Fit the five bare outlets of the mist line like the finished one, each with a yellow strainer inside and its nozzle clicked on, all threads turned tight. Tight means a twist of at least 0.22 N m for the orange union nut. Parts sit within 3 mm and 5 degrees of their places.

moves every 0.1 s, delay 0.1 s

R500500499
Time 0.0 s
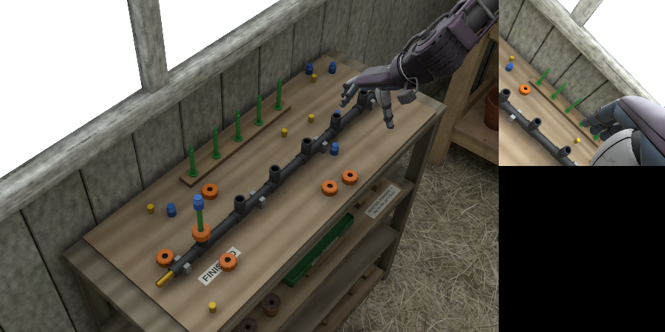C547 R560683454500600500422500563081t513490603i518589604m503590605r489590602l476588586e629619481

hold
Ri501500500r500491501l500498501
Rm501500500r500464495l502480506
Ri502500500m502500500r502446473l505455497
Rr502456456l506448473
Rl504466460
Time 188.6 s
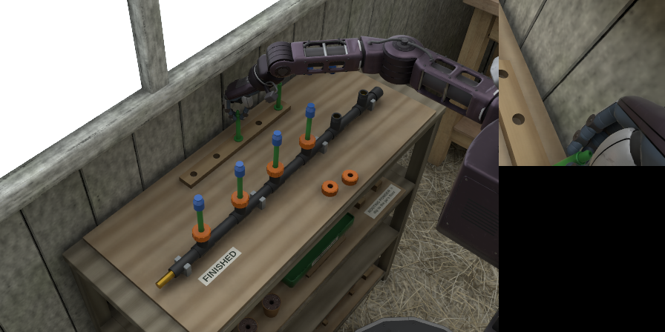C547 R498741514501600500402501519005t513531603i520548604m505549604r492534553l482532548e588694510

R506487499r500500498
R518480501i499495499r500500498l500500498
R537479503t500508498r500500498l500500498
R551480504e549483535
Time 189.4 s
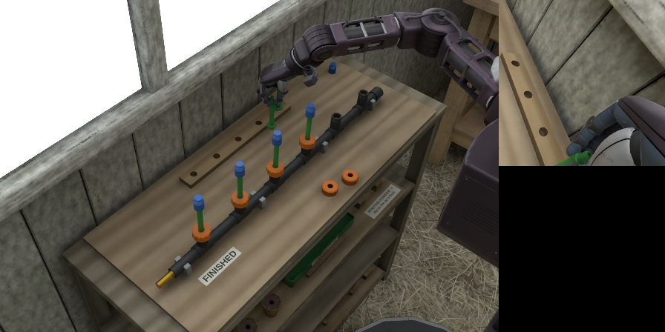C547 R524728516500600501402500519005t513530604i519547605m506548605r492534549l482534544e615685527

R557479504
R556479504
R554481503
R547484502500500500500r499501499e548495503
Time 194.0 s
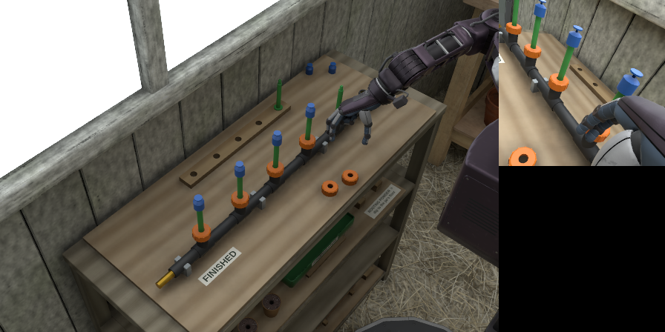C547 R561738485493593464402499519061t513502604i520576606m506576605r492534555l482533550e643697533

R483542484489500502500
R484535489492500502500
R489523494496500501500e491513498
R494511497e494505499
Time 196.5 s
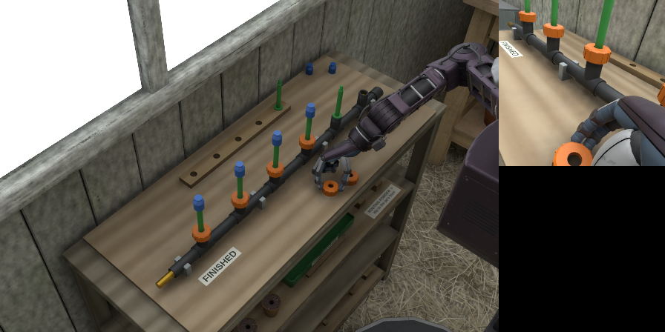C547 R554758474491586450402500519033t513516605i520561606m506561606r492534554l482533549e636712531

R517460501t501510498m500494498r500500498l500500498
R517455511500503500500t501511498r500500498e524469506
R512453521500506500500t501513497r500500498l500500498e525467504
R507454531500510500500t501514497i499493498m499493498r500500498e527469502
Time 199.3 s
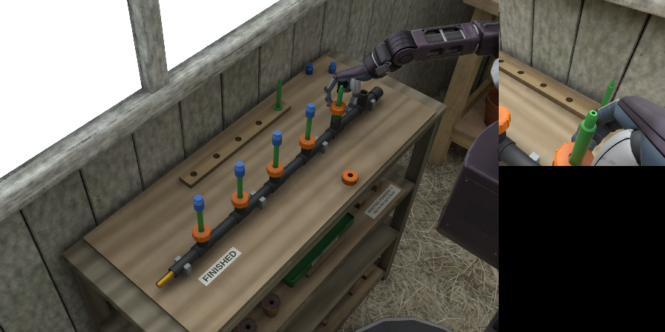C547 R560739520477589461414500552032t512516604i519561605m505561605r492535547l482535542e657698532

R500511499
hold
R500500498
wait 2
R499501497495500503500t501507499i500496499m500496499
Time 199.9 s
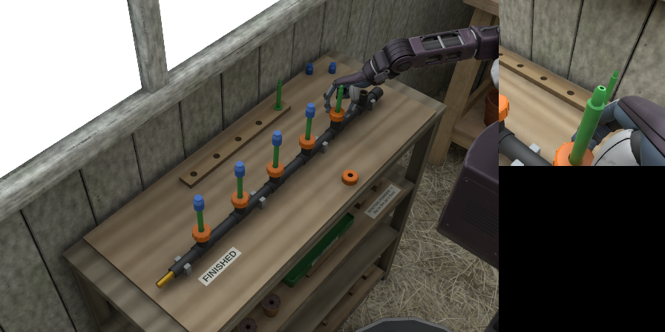C547 R560742520477589462414500552032t512516604i519561605m505561605r492535547l482535542e657699532

R499502496490499506500t500499500i500499500m500499500
R498502495487499508500t500498500i500502500m500502500
R498503494486500508500t500497500i500504500m500503500
R498502494486500509500i500503500m500502500
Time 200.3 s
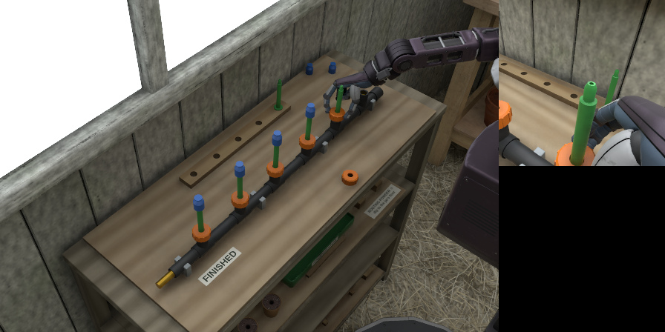C547 R559742519471582450414500551036t512514604i520562605m504563605r492535547l482535542e659701531

R500502494487500509500
R505501490492500506500e510502497
R509500485m500501500r500500501l500500501e511498497
R511499492e511497497
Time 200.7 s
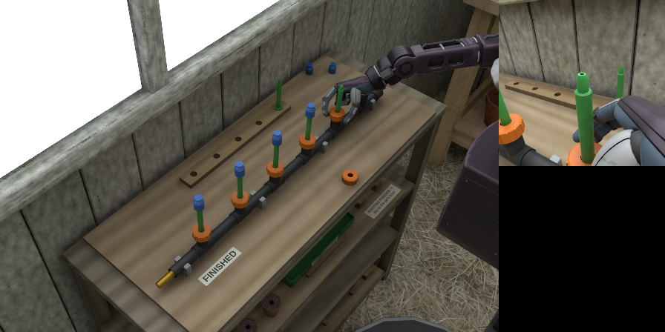C547 R559743516464571440414499551041t512513604i520565605m504568606r492535547l482535542e662702530

R510500503r500500502e508498498
R511500512m500490499r500499501
R513500517m500487498l500499501
R517500518m499485497
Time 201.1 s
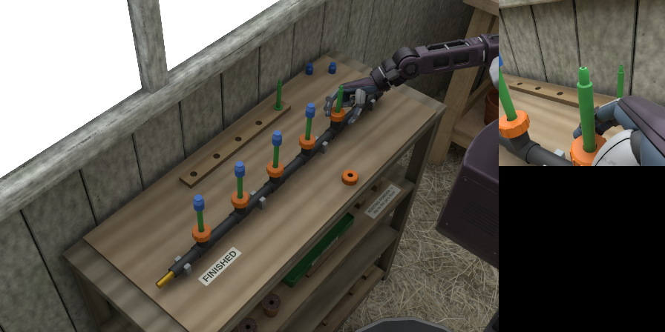C547 R562743518464571439414499551048t512512604i521571606m506575607r492535549l481535543e665702530

R516500516i498491500m499484497
R495499515i498487499m499488497
R472500514i499487499m500498500
R468500505i500494499m500505501
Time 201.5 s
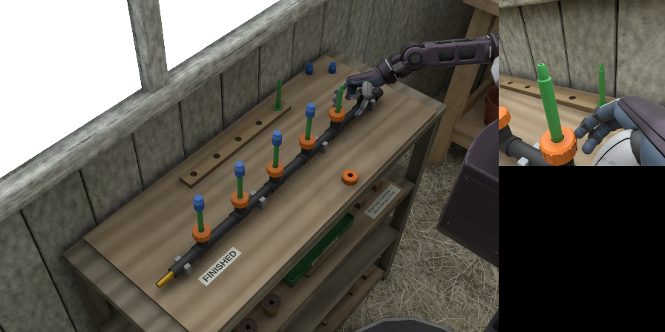C547 R564743525463571439414499551037t512512604i519564605m504559603r492535549l481534544e663703530

R481501492i501502500m501506502r500500502l501499502
R492500484t502503500i501504501m501505501r500500503l501499503
R491501480t505507501l501499503
R486501481500501500500t506509500m500501500
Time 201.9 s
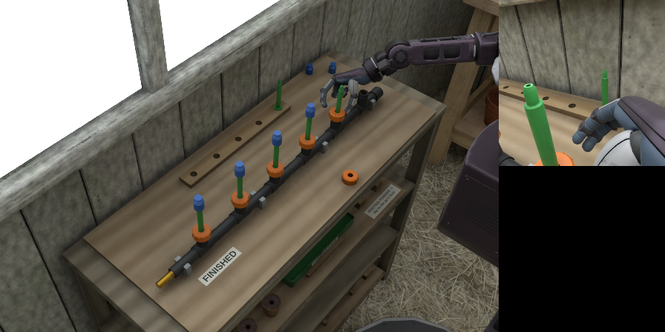C547 R558743523464571439414500551047t508505604i520564605m505565605r492534551l482533546e658704531

R486501483t506513500i500501500r500500501
R504500481t505515500
R523499480t503516500
R528500489t502511500
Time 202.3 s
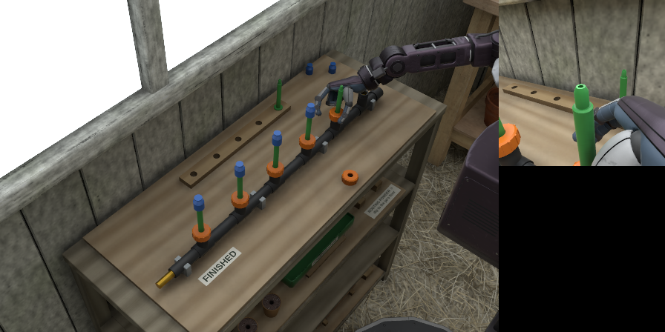C547 R556743517463571440414500552039t514514604i520565605m505565605r492535551l482533547e660703531

R520501500t499500500
R512501511t498495500r500499501
R513501517t497494500m499490499
R518501518t498496500i499495499m498488498e514496496
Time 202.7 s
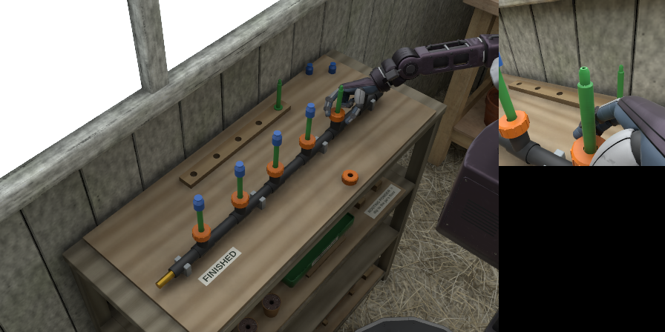C547 R562743518464571439414500551043t514516604i521570606m506574606r492534553l482533548e665703529

R516501516i498492499m498487498
R495500515i498488499m499489498
R472500514t500499500i498488500m500498500
R469500505i499495500m501503501
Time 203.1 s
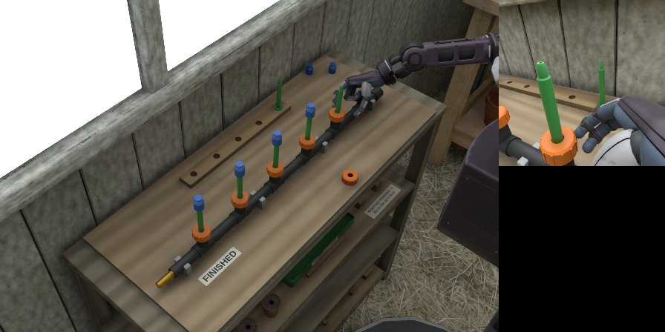C547 R564743525463570439414500552037t512513604i519564605m504561604r492534553l482533548e662703530

R482500492i500501501m501505501r500500501l500500501
R492499484t502504500i501504500
R491501480t504507500m500502500l500500501
R486501481t506510501l500500501
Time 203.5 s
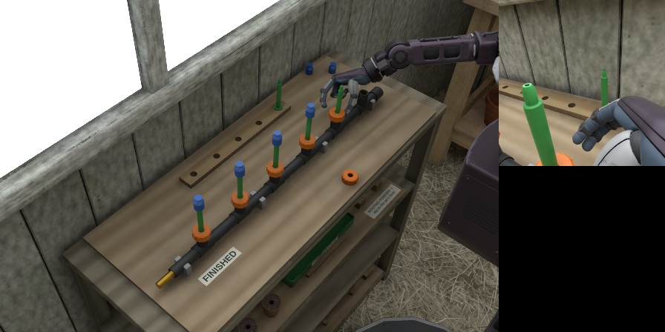C547 R557743523464571439414500551048t508505604i519564605m505565605r492534554l482533548e658703531

R487501483t507514501
R505500481t506516500
R524500480t504517499
R528501489t502512499e528495494
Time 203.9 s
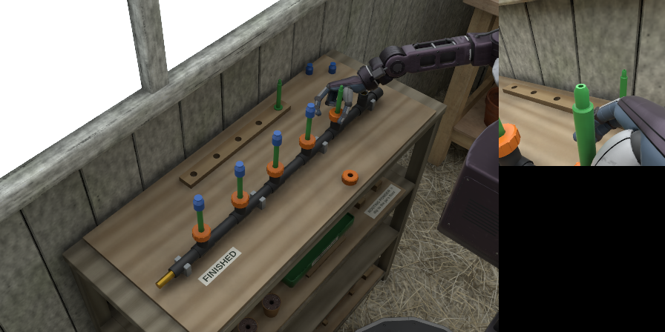C547 R556743517463571440414500551039t515514605i520565605m505566605r492535553l482533549e660702531

R520502500t498499500e516496496
R512501511t497494500
R513501517t497493501m499491499
R518501518i499496500m498489498
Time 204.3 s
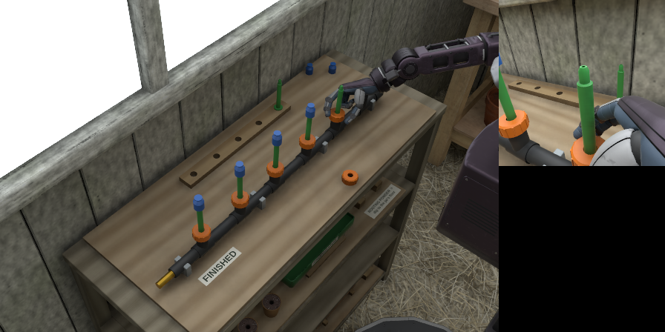C547 R562743518464571439414500551043t514516604i521570605m506573606r492534554l482533549e665701530

R518501514t499498500i498492500m499488498
R505500509i498489500m499490498
R489500505i498488500m500499500
R485500502i499491500m500503501
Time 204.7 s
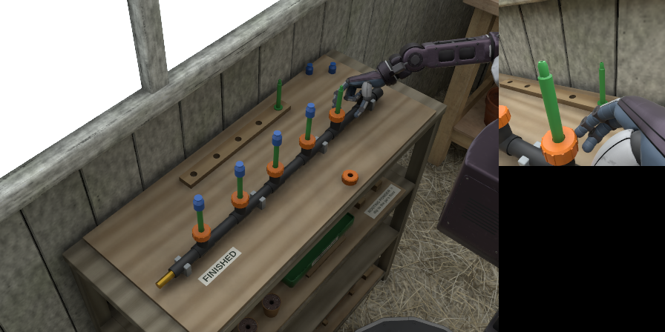C547 R566743524463571439414500552038t513513604i519567605m505561604r492534554l482533549e665702529

Ri500495499m500504501
Ri501501500
Ri501504500r500500501
Ri501505500l500500501
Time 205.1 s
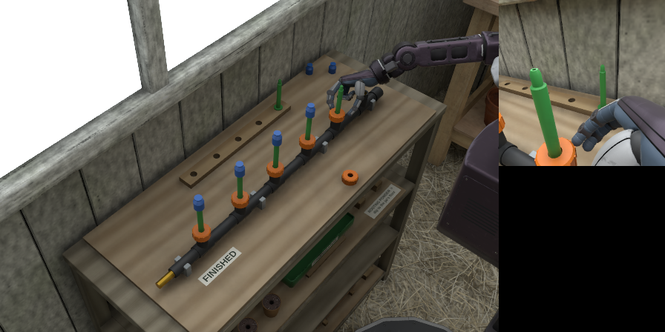C547 R562744524464571439414500551037t512513604i519561605m505565605r492534554l482533549e664702530

hold
R498500500
R491500505
R483500508
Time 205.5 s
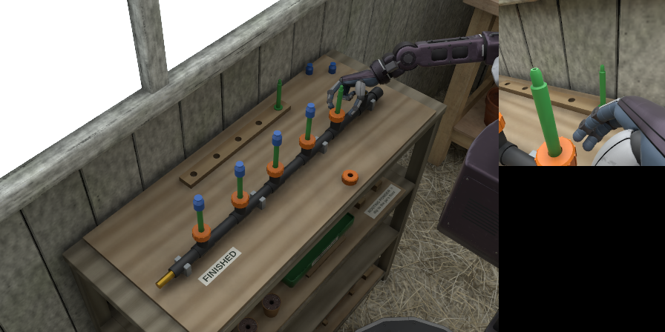C547 R562744525464571439414500552039t512513604i520565605m505565605r492534555l482533550e663702530

R484500501
R490500490
R492500483
R489501480t505506500
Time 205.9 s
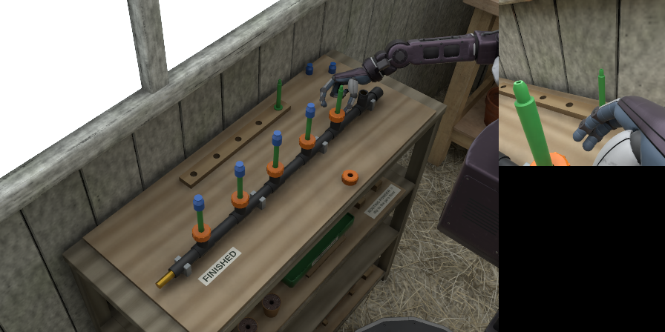C547 R558743525464571439414500551045t508508604i520565605m505565605r492534555l482533550e659702531

R485502481t507509501
R486501483t507513501
R504501482t505516500e508494499
R524500480t503515499e526493495
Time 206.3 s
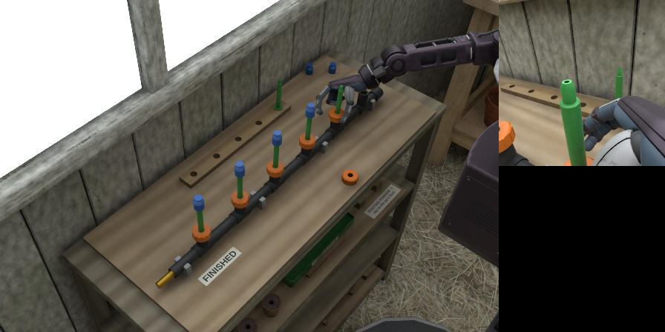C547 R554744518464571439414500551045t514508605i520565605m505565605r492534555l482533550e657701532

R528500488t501511499e528496494
R519500499t498501500r499499501e517498496
R511500511t497495500m500494499
R513501517t497494501m500490499
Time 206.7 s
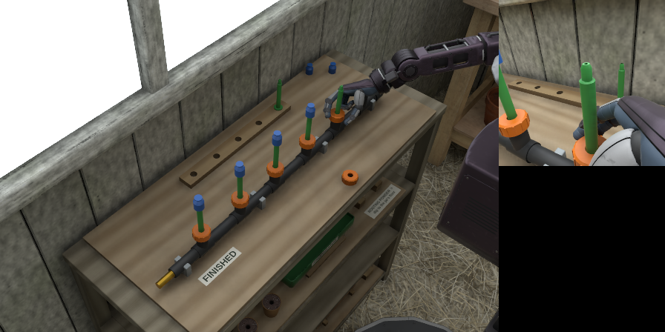C547 R561744516464571439414500551039t515519604i521568605m506574606r492534555l482533550e663700530

R517500518t498495500i499496500m500489498
R516500515i498492500m500488498r501500500
R495500515i498489500m500490498
R472500515i498489500m500499500
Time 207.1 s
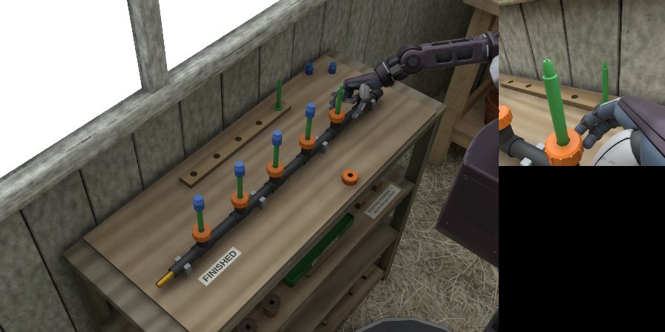C547 R566744524463571439414500552041t513513604i520570605m506563604r492534555l482533550e666701529

R469500505i499496500m500503501
R481500492i500501500m500504501
R492500483i501503500
R491501479t505506501m500502500
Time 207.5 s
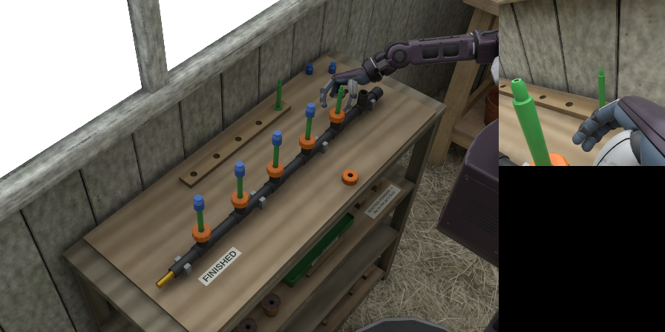C547 R558744526464571439414500551044t508508604i519563605m506564605r492534555l482533550e658702531

R486501481t506509501
R486501483t507513501
R504500482t505516500e508494499
R524500480t504517500e526493495
